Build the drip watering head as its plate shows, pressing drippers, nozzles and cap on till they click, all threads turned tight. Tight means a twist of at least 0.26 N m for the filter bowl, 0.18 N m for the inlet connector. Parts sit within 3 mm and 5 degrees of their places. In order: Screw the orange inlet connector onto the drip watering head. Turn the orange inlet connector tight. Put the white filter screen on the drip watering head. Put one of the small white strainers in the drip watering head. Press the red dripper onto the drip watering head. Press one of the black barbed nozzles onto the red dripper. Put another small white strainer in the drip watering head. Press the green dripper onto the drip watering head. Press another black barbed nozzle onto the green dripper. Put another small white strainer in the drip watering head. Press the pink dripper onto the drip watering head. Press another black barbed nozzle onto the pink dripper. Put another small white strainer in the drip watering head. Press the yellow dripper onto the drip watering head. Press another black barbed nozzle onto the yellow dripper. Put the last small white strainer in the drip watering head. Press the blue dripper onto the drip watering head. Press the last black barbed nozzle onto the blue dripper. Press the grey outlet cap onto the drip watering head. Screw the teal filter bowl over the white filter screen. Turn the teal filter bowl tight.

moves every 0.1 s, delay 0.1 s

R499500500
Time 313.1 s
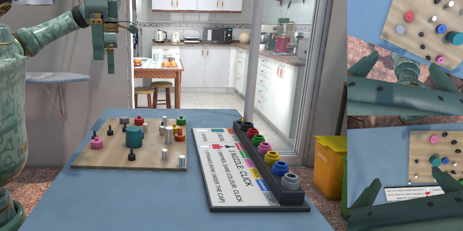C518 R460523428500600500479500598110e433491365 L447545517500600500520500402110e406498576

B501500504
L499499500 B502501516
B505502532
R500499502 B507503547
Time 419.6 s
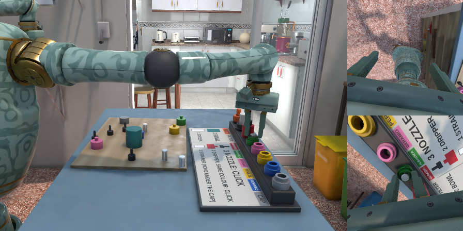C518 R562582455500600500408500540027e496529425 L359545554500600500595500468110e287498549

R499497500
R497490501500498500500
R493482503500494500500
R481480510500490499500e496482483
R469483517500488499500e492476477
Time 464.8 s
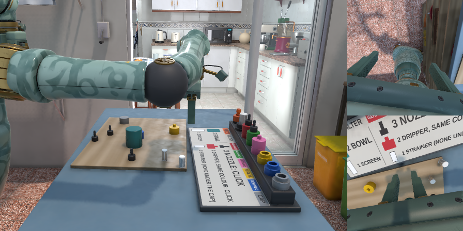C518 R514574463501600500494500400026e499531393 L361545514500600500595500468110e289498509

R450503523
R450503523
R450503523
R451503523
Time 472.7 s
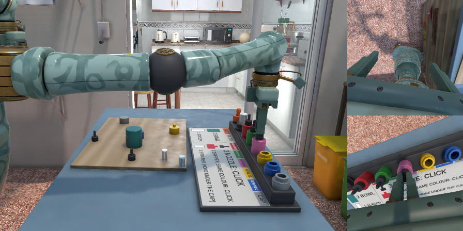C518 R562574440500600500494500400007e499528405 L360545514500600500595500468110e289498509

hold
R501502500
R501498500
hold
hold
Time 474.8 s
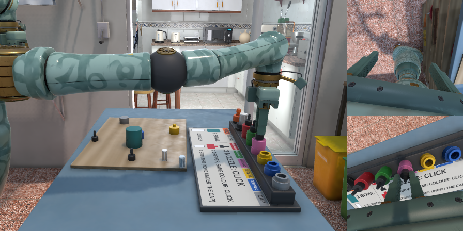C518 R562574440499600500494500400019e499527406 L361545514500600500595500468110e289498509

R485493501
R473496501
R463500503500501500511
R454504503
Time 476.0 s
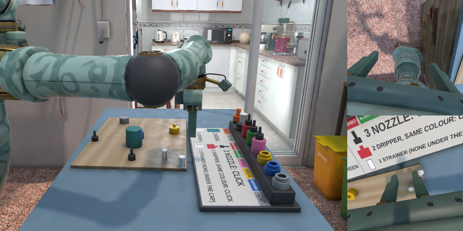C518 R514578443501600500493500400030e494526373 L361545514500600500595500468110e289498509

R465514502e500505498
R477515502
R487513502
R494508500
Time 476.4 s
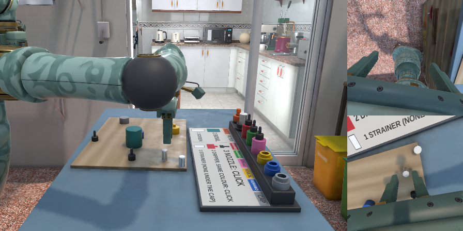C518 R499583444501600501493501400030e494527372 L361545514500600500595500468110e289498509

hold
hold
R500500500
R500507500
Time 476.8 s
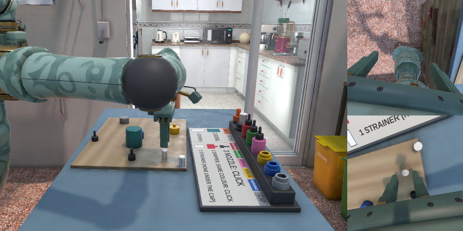C518 R498585444500600501493501400030e494527372 L361545514500600500595500468110e289498509

R499514499500500500495
R499513499
R499509500
R500505500
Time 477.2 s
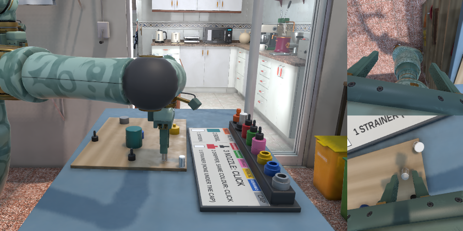C518 R498590444500600500493500400030e494527372 L361545514500600500595500468110e289498509

hold
hold
R499499500500500500488
hold
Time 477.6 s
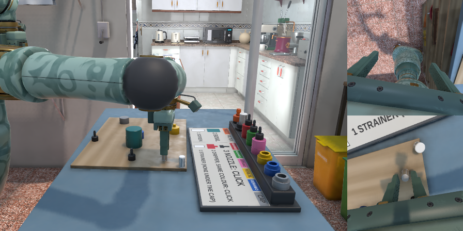C518 R498591444500600500493500400016e494527372 L361545514500600500595500468110e289498509

hold
hold
R501490499
R504480498
R511474496
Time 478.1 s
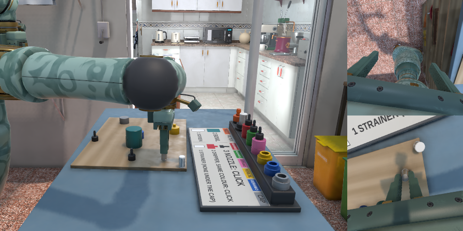C518 R498590444500600500493500400016e494527372 L361545514500600500595500468110e289498509

R521472493
R532473490
R540477488
R544482487
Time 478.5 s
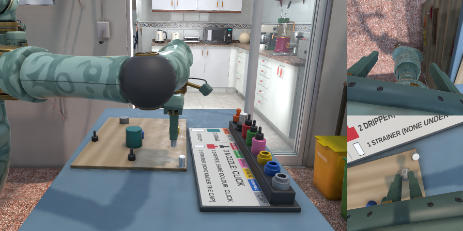C518 R506578442500600501493501400016e493526370 L361545514500600500595500468110e289498509

R546486486
R547489486
R547491486
R547491486
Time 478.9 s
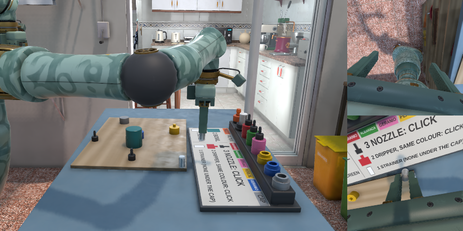C518 R526572436499600500493500400016e494525372 L361545514500600500595500468110e289498509

R548492486
R549493486
R548495486
R543498488
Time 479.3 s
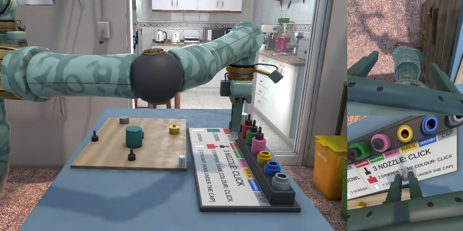C518 R546568430499600500493500400016e496526379 L361545514500600500595500468110e289498509

R535503490
R524507493
R515509495
R508506497
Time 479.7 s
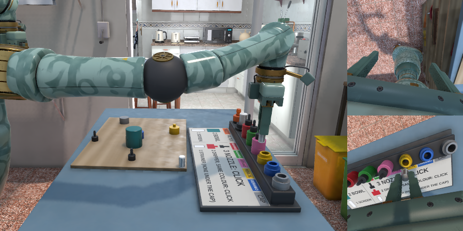C518 R561569426499600500493500400016e499528392 L361545514500600500595500468110e289498509

R503502499500499499500
hold
hold
R500504500
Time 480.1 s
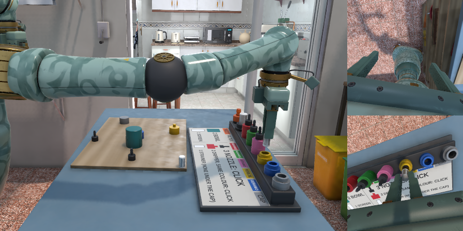C518 R563571425500600500494500400016e499529393 L361545514500600500595500468110e289498509

R500508500
R500509500
R499509499
R500509499
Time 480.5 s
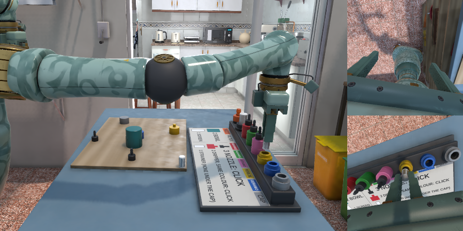C518 R563574425500600500494500400016e499529393 L361545514500600500595500468110e289498509

R500510499
R500512500
R500515500
R500511500
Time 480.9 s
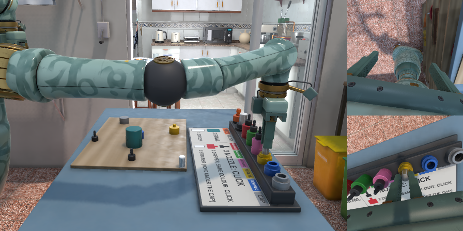C518 R563578425500600500494500400016e499530392 L361545514500600500595500468110e289498509

R500507500
R500503500
hold
R500500500
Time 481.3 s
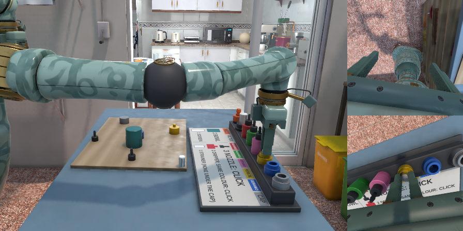C518 R563582425500600500494500400016e499531392 L361545514500600500595500468110e289498509

hold
R500500500500500500512
hold
hold
hold
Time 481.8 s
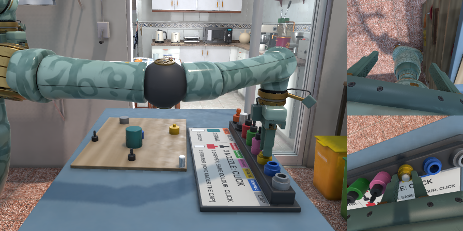C518 R563582425500600500494500400028e499531392 L361545514500600500595500468110e289498509

R499498499
R498490500
R495480502
R485475508
R474477514
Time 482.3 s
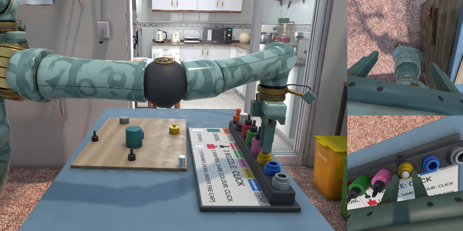C518 R562578426500600500494500400028e499530391 L361545514500600500595500468110e289498509

R464484521
R457491527
R455498531
R457502533
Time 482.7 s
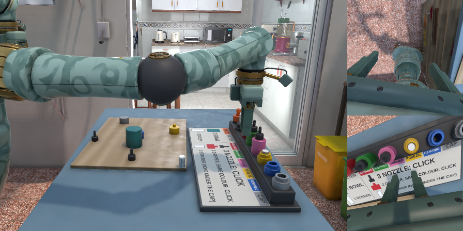C518 R548571434501600500494500400028e498527383 L361545514500600500595500468110e289498509

R459505535
R460505538
R462505541
R465505542
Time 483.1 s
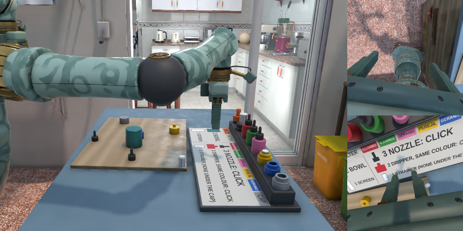C518 R531573449501600500494500400028e498528385 L361545514500600500595500468110e289498509

R468506543
R471506545
R473506547
R476506548
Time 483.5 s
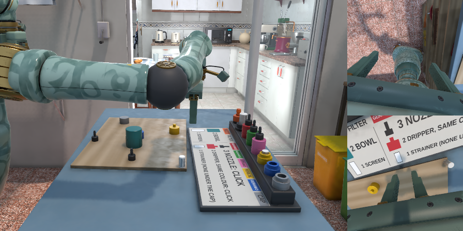C518 R517575467500600500494500400028e499534398 L361545514500600500595500468110e289498509

R479507549
R482509548500500500500
R485511542e491503540
R489513535e491500532
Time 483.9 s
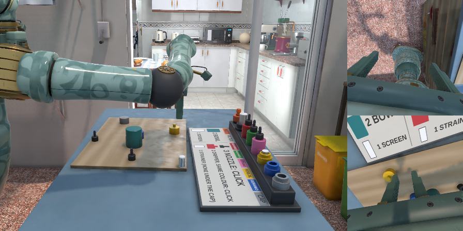C518 R508579488500600500494500400028e497538418 L361545514500600500595500468110e289498509

R494513524e493501521
R497513514
R499509505
hold
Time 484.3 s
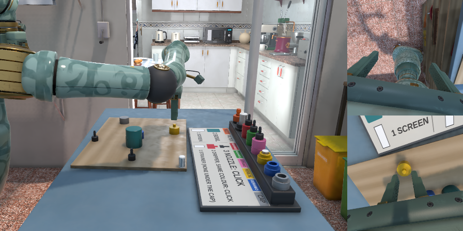C518 R504584499500600500494500400028e494539429 L361545514500600500595500468110e289498509

hold
hold
hold
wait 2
R501499499
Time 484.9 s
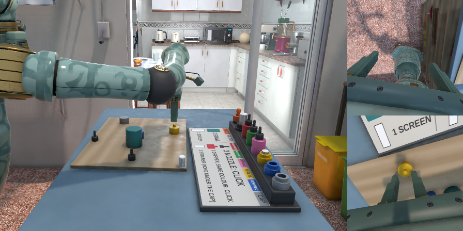C518 R504585500500600500494500400028e494539429 L361545514500600500595500468110e289498509

hold
hold
hold
R500507499
R500514499500500500492
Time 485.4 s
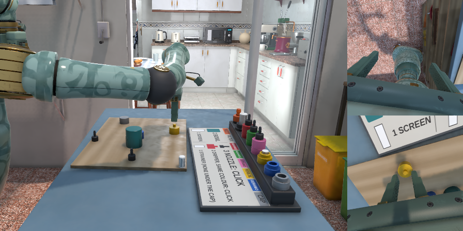C518 R505585500500600500494500400028e494539429 L361545514500600500595500468110e289498509

R500515499
R500511499
R500505499
hold
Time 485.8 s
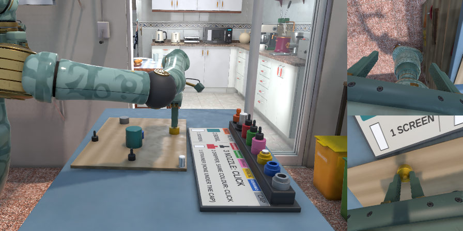C518 R505591499500600500494500400020e493542428 L361545514500600500595500468110e289498509

R500499500
R500499500500501500480
hold
R500500499500500500500
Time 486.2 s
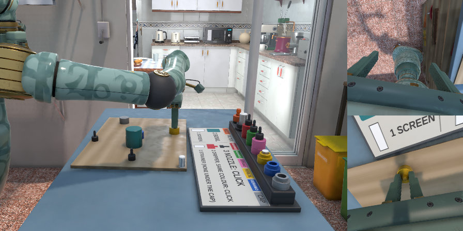C518 R505591499500600500494500400009e493542428 L361545514500600500595500468110e289498509

hold
hold
hold
R501489499
R503479496
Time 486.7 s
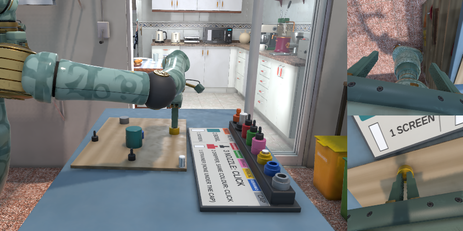C518 R505591499500600500494500400008e493542428 L361545514500600500595500468110e289498509

R508471488
R514469479
R522470470
R528474463
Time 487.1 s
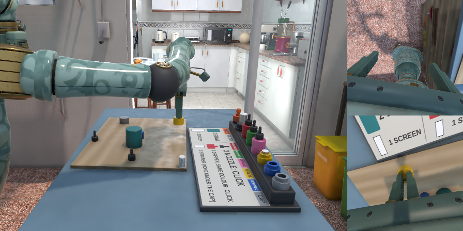C518 R510579493500600500494500400008e496537424 L361545514500600500595500468110e289498509

R531480459
R532484458
R533486457
R533487457
